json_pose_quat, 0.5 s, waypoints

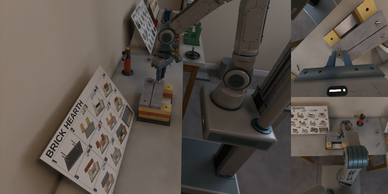R 415 6 141, 0 0 -100, 54 84 0, 23. Base. Camera 397 753 683, 8 -73 -68, -98 -17 6
{"arm": {"position": [0.415, 0.006, 0.141], "rotation": [0.000, -0.283, -0.959, 0.002], "gripper": 0.023}, "base": [0.000, 0.000, 0.000]}

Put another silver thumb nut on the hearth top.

{"arm": {"position": [0.416, 0.006, 0.133], "gripper": 0.013}}
